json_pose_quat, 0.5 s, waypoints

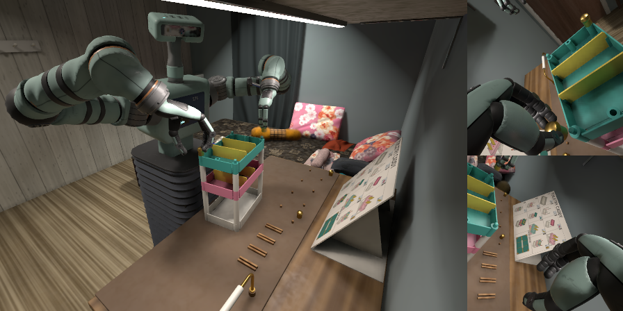R 485 -355 1178, 6 7 -100, 61 79 9, 30, tips 13 18 104, 18 61 105, 4 61 105. L 450 12 1122, 0 1 -100, -39 92 1, 12, tips 13 -26 104, 18 -49 105, 4 -52 105. Base. Camera 815 -660 1374, -53 72 -44, 81 59 -2
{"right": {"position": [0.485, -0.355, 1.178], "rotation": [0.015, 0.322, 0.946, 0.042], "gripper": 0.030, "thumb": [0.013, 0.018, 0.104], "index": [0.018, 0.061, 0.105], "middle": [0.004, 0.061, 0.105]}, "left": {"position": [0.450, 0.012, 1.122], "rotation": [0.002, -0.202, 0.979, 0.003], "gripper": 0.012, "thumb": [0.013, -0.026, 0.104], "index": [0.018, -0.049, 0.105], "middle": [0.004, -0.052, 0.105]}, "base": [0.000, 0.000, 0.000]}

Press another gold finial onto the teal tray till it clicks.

{"right": {"position": [0.485, -0.354, 1.178], "rotation": [0.016, 0.321, 0.946, 0.042]}, "left": {"position": [0.448, 0.004, 1.110], "rotation": [0.001, -0.194, 0.981, 0.000], "gripper": 0.000, "thumb": [0.015, -0.040, 0.100], "index": [0.017, -0.041, 0.102], "middle": [0.004, -0.047, 0.103]}}
